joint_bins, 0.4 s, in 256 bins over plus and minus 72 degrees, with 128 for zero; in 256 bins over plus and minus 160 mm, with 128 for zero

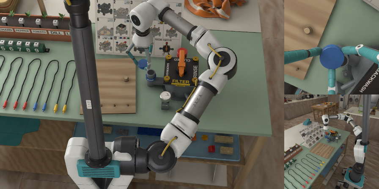R joints 131 38 -105 88 -70 92 -38, 603 -126 136, 2 1 -100, -6 -100 -1, 41, tips 0 -27 198, 24 14 199, -23 13 199. Torso joints 175. Base. Camera -455 -190 1411, 57 4 -82, 4 -100 -2

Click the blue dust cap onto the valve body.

127 133 125 133 126 125 127 39 128 128 128 127 129 128 128 128 128 128 128 128 128
